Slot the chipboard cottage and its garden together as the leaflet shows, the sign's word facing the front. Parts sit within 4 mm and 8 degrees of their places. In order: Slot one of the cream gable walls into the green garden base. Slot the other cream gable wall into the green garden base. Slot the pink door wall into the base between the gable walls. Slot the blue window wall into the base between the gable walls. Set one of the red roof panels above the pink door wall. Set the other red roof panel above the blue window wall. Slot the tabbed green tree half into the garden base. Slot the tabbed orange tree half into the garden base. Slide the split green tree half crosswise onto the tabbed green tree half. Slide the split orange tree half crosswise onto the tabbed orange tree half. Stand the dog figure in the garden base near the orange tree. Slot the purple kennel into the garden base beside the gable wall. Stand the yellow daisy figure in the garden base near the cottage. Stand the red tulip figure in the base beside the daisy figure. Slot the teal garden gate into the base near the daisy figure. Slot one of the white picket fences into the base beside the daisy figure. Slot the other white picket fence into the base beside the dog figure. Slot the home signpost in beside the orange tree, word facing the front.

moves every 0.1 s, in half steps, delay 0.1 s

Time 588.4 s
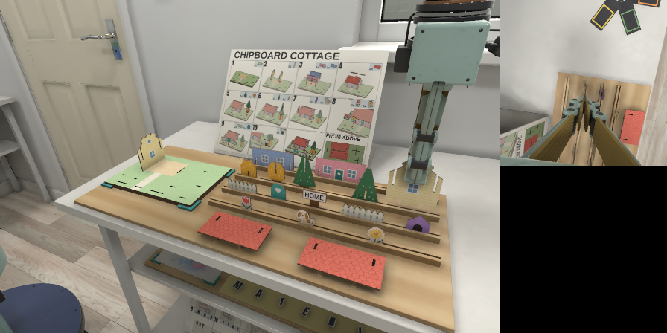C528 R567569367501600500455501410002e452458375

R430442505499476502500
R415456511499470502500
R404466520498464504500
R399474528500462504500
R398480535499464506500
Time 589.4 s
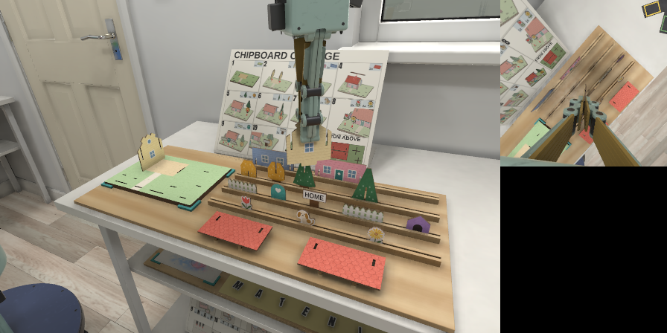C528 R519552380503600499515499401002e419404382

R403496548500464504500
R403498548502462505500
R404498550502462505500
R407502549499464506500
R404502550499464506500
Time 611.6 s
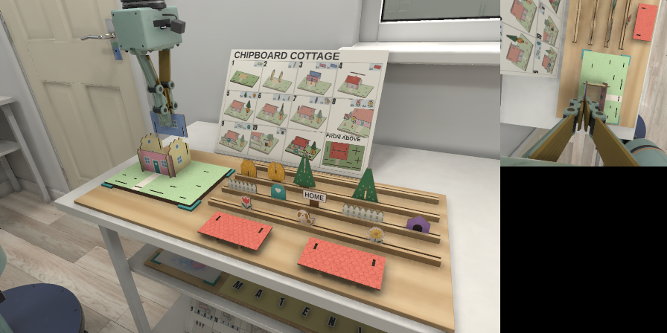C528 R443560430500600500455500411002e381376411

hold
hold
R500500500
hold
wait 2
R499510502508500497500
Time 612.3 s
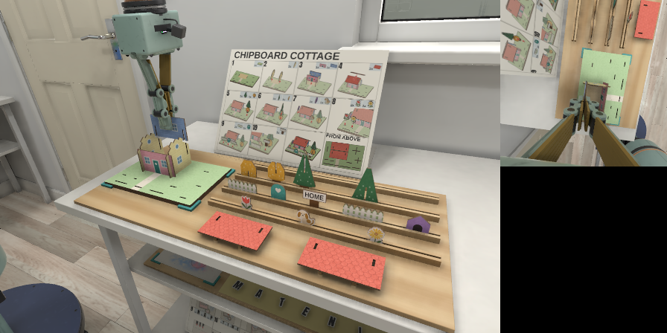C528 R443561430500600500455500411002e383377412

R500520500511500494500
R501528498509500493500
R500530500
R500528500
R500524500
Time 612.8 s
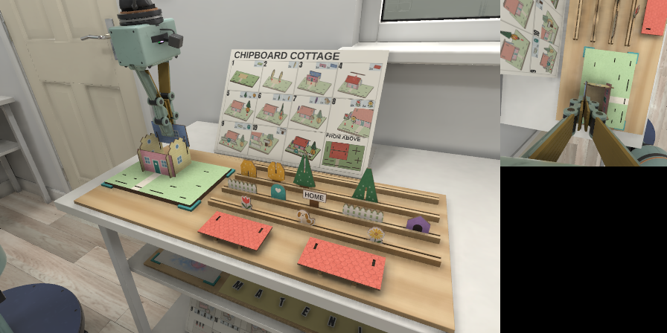C528 R443567430503600506455507411002e386378410

R500516500
R500508500
hold
hold
R499502497
hold
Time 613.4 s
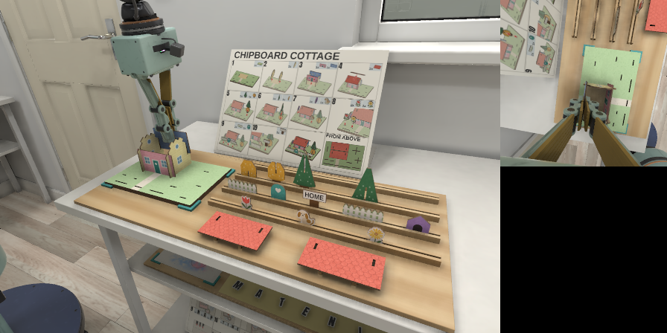C528 R443570430503600506455507411002e389380411

R499500497
R499500497
R500504500
R500508500
R500508500
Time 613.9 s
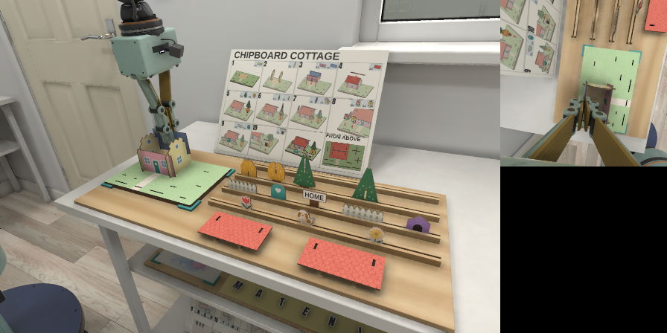C528 R443571430503600506455507411002e389381411

hold
hold
hold
R499506502496500505500
R501512503491500507500
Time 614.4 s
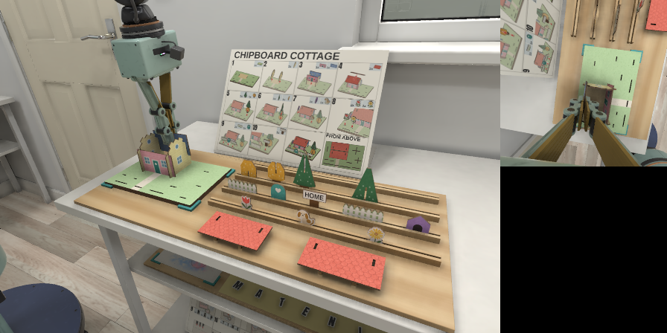C528 R443572430503600506455507411002e390381411

R503522503491500505500
R502526501496500500500
R500526500
R500520500
R500510500
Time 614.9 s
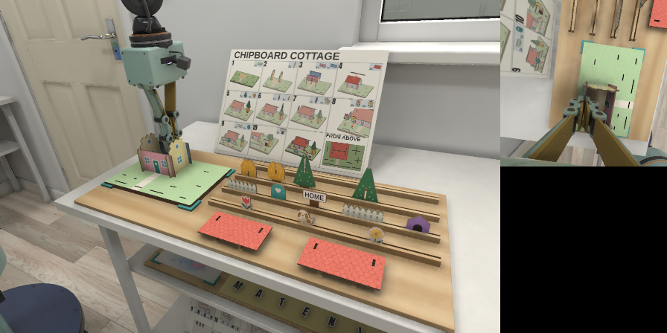C528 R443578430500600501455501411002e395386415

hold
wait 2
R500502500500500500510
R500502500500500500503
R500500500
R500486500
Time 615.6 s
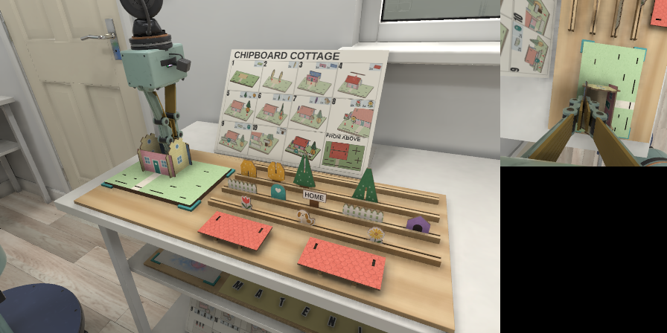C528 R443578430500600501455501411004e396386415

R500468500
R500440500498504499500
R501422498499508502540
R508420486499518502540
R519436471499530502540
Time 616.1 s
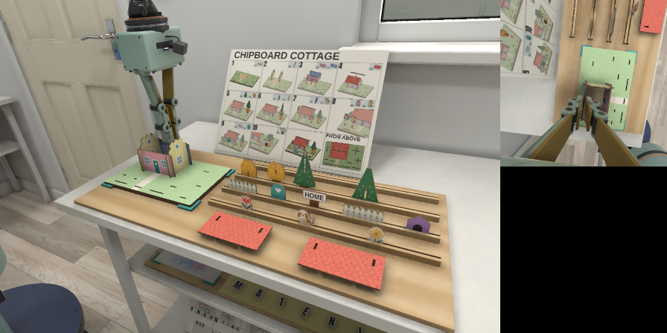C528 R443569430501600500453501412008e387380413

R528462455499538502540
R535486443499538502540
R542504437500538500540
R541512435500538500540
R540514437498538499540
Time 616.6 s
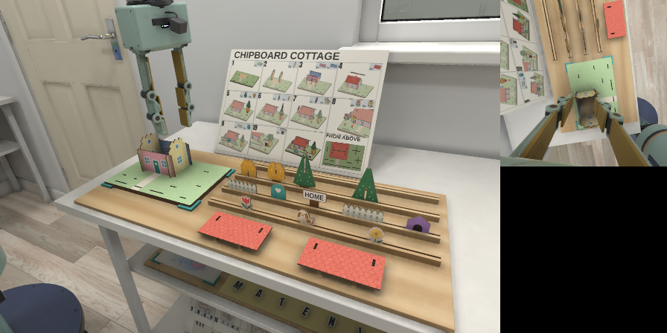C528 R450558418500600501427501431061e384376404

R541518439498538499540
R539520439496538498540
R538522436496538498532
R537522440496538498500
R537524440497538497500
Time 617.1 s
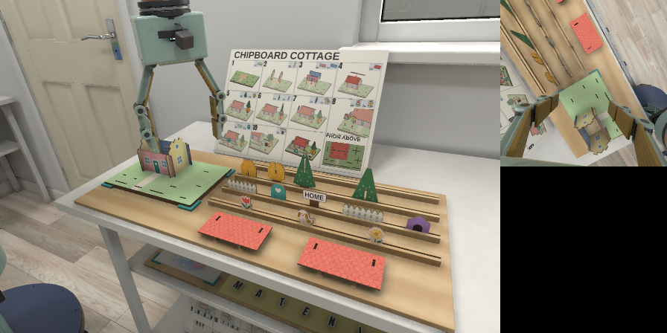C528 R460562403499600501409500458126e394382394

R539524439497538497500
R538524438498538499500
R539526440498538499500
R537524440497538497500
R537526440497536497500
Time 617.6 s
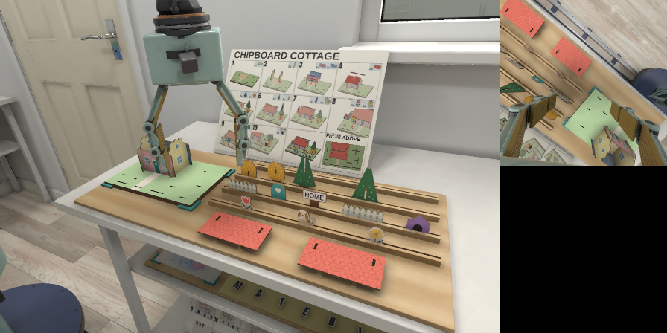C528 R471569385499600501400499496136e403389385

R537526440497536497500
R539528440496538498500
R536526441496538498500
R536530441497534497500
R533528442499530497500
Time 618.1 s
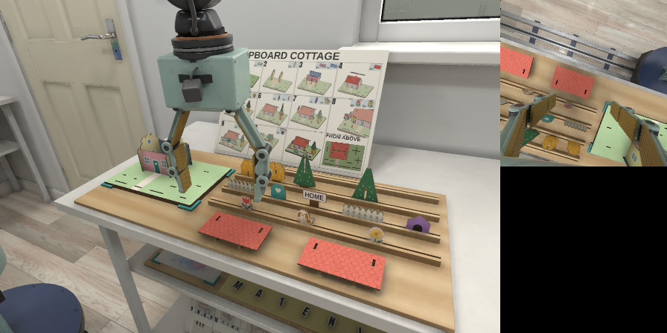C528 R481576369499600501405499531136e411397376

R525524456499520497500
R519518471
R507510488497502497500
hold
hold
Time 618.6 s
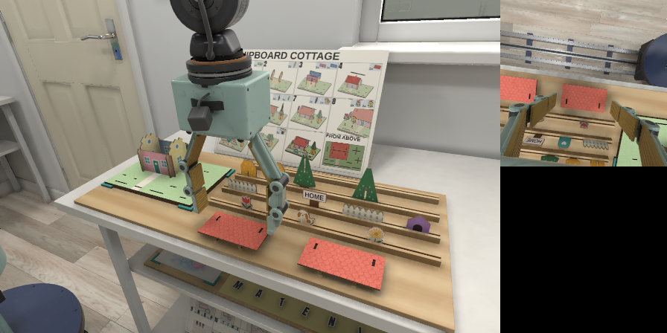C528 R487582359500600501411500546136e417403369

hold
R500500500
hold
hold
R500508500
R500516500
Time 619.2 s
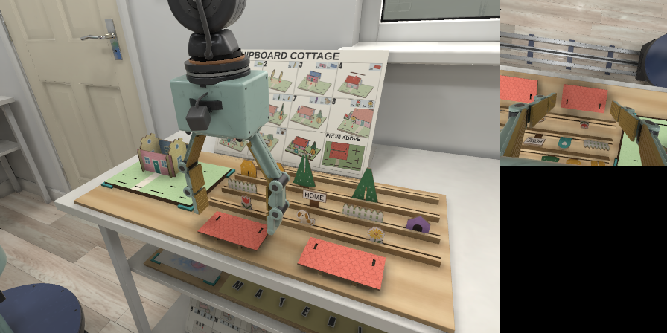C528 R487582359501600500411501546136e416402369

R500524500
R500524500
R500522500
R500514500
R500506500
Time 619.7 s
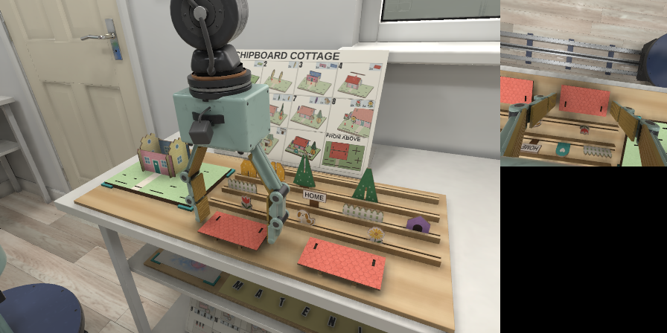C528 R487586359501600500411501546136e419406369

hold
R500500500500500500460
R500500500500500500460
R500500500500500500460
R498500499500500500460
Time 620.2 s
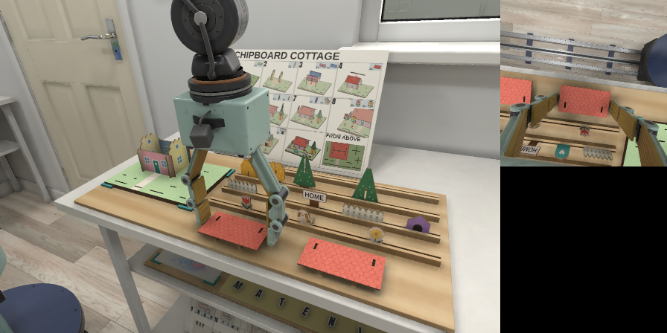C528 R487588359501600500411501546128e420406369

R498500499500500500460
R500500500500500500490
R500500500500500500490
R500500500500500500490
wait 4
R500488500
R497474503
R478458515
